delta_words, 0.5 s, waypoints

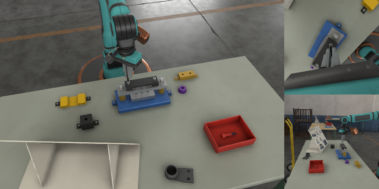R -74 649 708, 0 100 0, -85 0 52, 5. Base. Camera 810, -2 74 67, 100 3 0

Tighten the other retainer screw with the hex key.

R down 8 close 5 B500500500
